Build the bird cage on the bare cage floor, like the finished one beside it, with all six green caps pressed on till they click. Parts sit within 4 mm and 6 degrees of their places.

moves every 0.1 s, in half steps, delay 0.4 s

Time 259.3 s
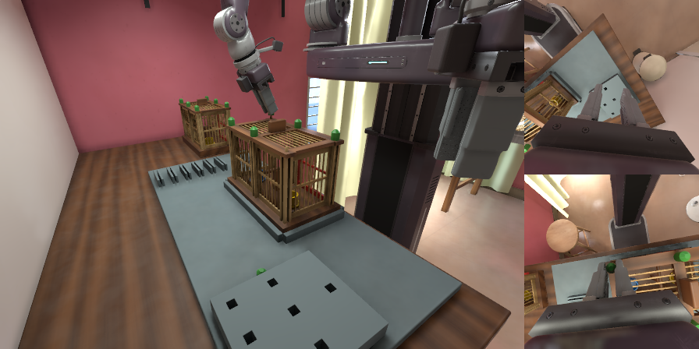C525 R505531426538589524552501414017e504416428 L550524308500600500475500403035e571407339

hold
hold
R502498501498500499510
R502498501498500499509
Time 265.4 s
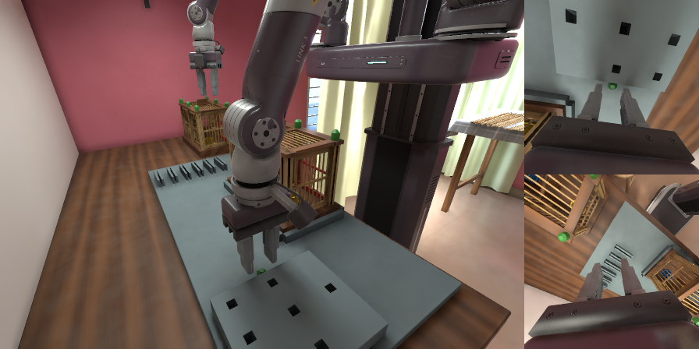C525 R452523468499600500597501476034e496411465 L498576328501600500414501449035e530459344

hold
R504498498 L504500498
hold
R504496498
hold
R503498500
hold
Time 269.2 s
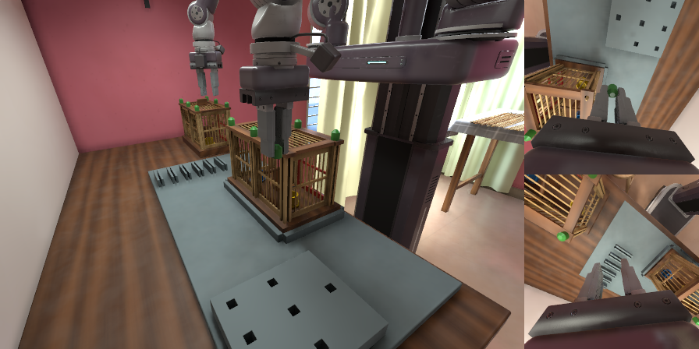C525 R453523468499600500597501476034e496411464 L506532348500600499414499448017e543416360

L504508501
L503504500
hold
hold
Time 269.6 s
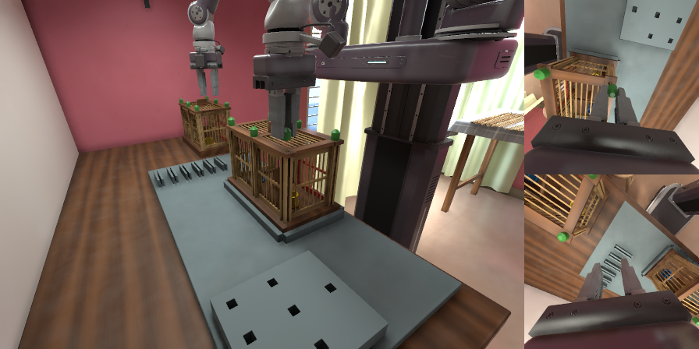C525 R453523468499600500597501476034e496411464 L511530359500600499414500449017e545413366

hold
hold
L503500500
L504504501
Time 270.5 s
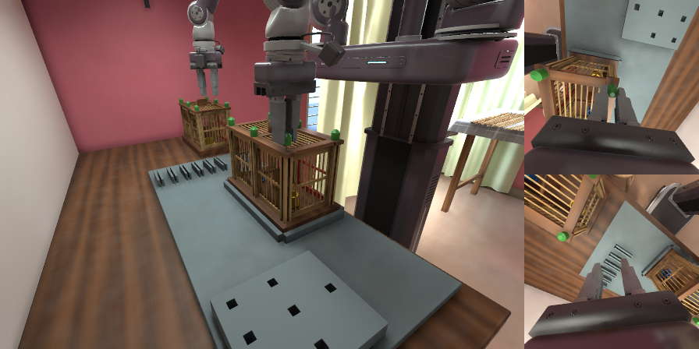C525 R452523468499600500597501476034e496411464 L511533359501600500414500449017e544414366

L503500500
hold
L503498500500502500500
hold
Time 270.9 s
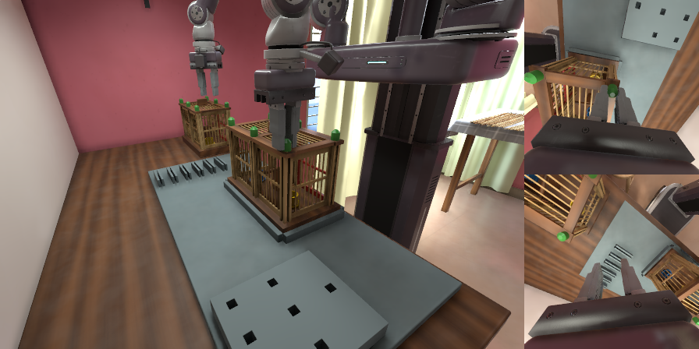C525 R452523468499600500597501476034e496411464 L511535359501600500414500449017e543416366

hold
L503498500500500500510
L503498500502500501509
hold
hold
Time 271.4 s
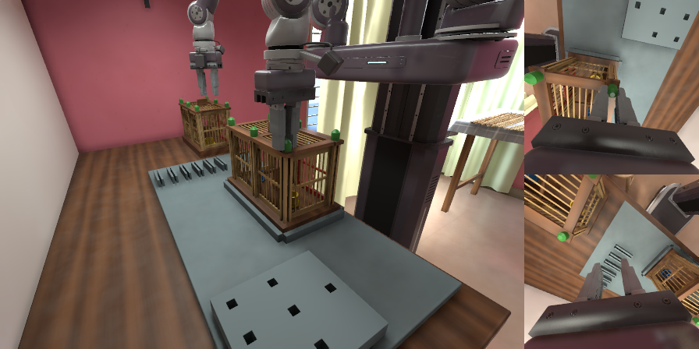C525 R452523468499600500597501476034e496411464 L511535359501600500414500449017e543416366

hold
L502490497
L504482495
L507480495
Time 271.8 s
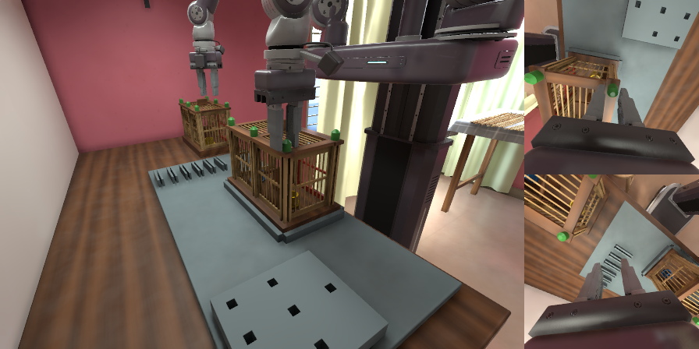C525 R452523468499600500597501476034e496411464 L511535359500600500414500449026e543416366

L508482493
L506486492498500499500
L507492495
L504496498
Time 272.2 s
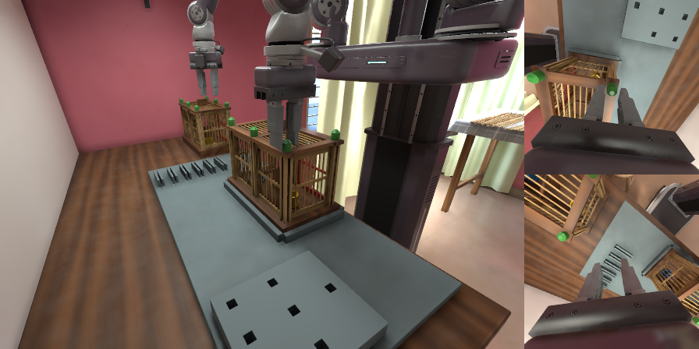C525 R452523468499600500597501476034e496411464 L511533359500600500414500449026e544415366

hold
L501498498500500500474
hold
L503498500
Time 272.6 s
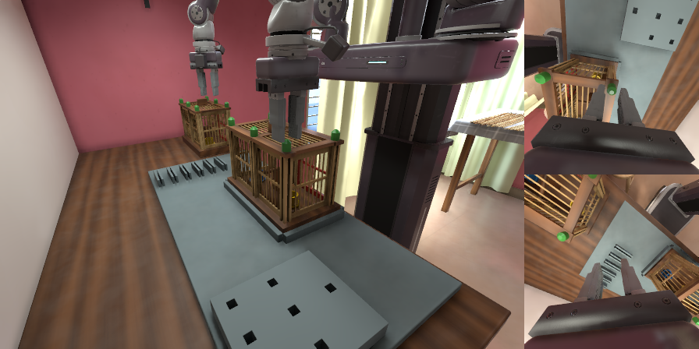C525 R453523468499600500597501476034e496411464 L512531358501600500414500449026e546413366

hold
hold
L503502500
L503506500
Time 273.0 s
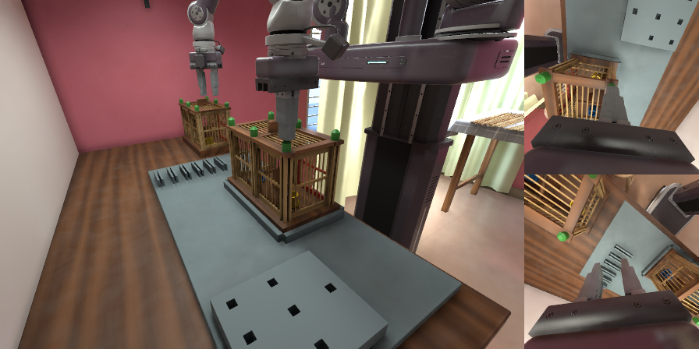C525 R452523468499600500597501476034e496411464 L512531357501600500414501449000e546413366

hold
hold
L504506498
L504510498
L504514501
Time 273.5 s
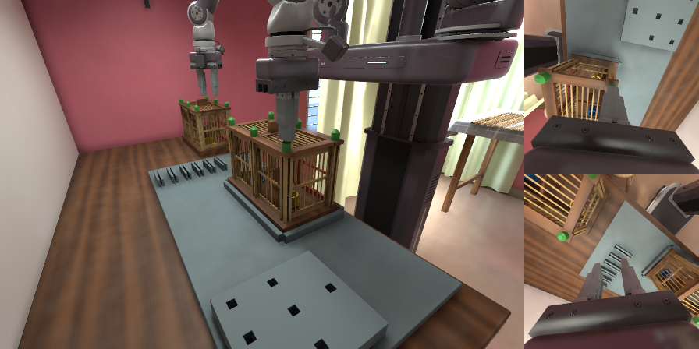C525 R452523468499600500597501476034e496411464 L512531358501600500414500449000e545413366

L504518501
L504518498
hold
hold
L506518499
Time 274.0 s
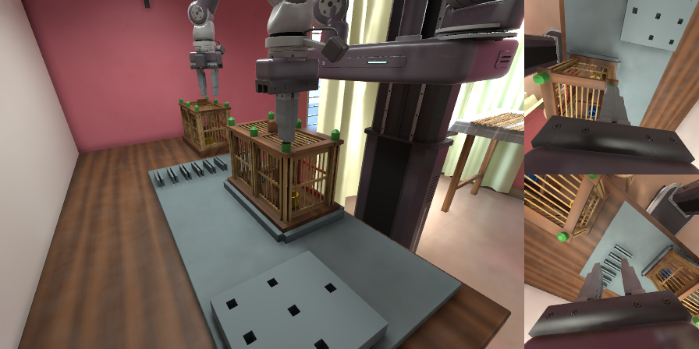C525 R453523468499600500597501476034e496411464 L511531358500600499414500449000e545413365

L506512499
L506498499
L506482492
L509462482
L516450464502500501540
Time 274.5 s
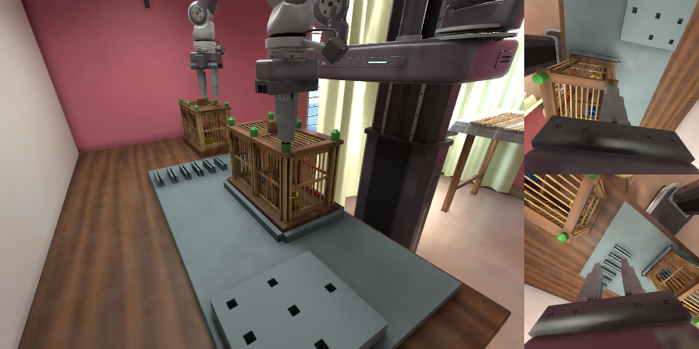C525 R453523468499600499597501476034e496411464 L511531358500600499414500449000e545414365

L523442442500500500540
L528442430500500500540
L526446429500500500524
L522454441
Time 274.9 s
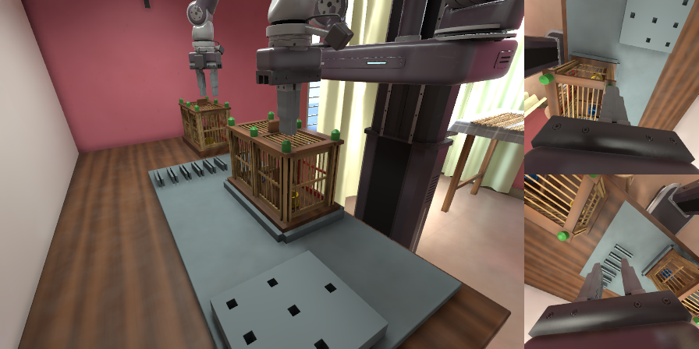C525 R452523468499600500597501476034e496411464 L512526355501600500414501449000e548411365

L515468458
L510482475
L506494487
hold
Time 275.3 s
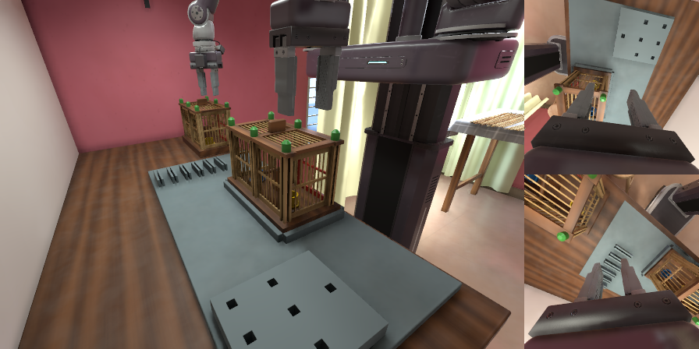C525 R453523468499600500597501476034e496411464 L517515341500600501414500449060e557404360

hold
hold
hold
hold
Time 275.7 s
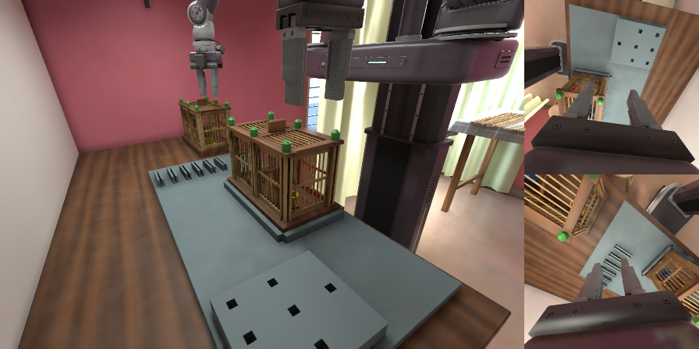C525 R453523468499600500597501476034e496411464 L519511336500600500414501449060e560402358

hold
hold
hold
hold
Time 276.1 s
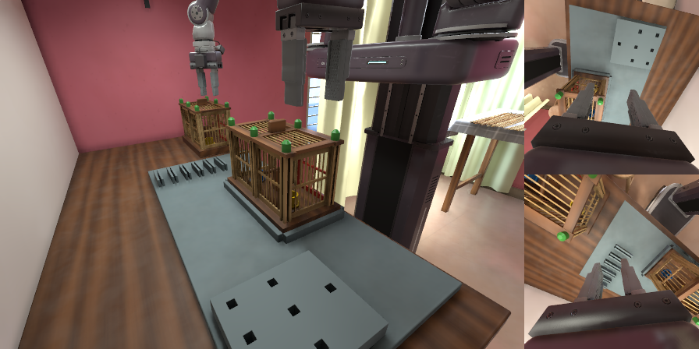C525 R452523468499600500597501476034e496411464 L519512336501600500414501449060e560402358

hold
hold
hold
hold
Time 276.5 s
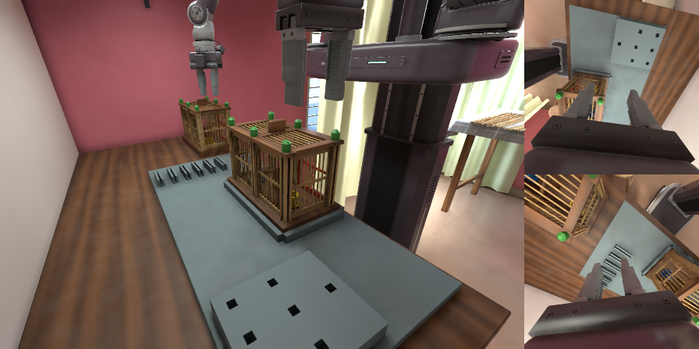C525 R452523468499600500597501476034e496411464 L519512336501600500414501449060e560402358

done
